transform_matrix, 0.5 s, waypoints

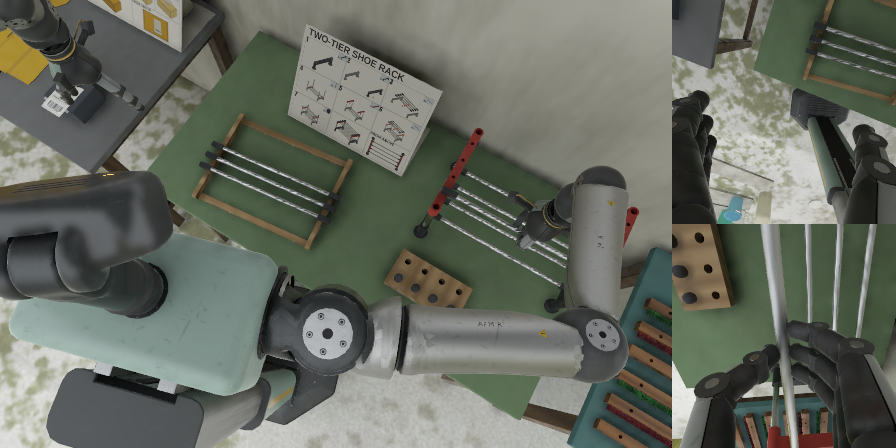R 414 -613 257, 2 2 -100, 95 -32 2, 6, tips 0 -12 144, 23 11 146, 0 12 145, -23 12 146. L 430 361 444, -1 1 -100, 0 -100 -1, 126, tips 0 76 145, 23 -74 147, 0 -74 147, -23 -74 147. Base. Camera 39 -260 1260, 28 8 -96, 24 -97 -1
right matrix: 0.317 0.948 0.025 0.414 0.948 -0.318 0.024 -0.613 0.030 0.016 -0.999 0.257; gripper: 0.006; thumb: 0.000 -0.012 0.144; index: 0.023 0.011 0.146; middle: 0.000 0.012 0.145; ring: -0.023 0.012 0.146
left matrix: 1.000 0.000 -0.006 0.430 0.000 -1.000 0.005 0.361 -0.006 -0.005 -1.000 0.444; gripper: 0.126; thumb: 0.000 0.076 0.145; index: 0.023 -0.074 0.147; middle: 0.000 -0.074 0.147; ring: -0.023 -0.074 0.147
base: 0.000 0.000 0.000

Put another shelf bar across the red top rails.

right matrix: 0.317 0.948 0.025 0.414 0.948 -0.318 0.024 -0.614 0.030 0.016 -0.999 0.244; gripper: 0.000; thumb: 0.000 0.007 0.134; index: 0.023 -0.001 0.141; middle: 0.000 -0.001 0.140; ring: -0.023 0.000 0.141
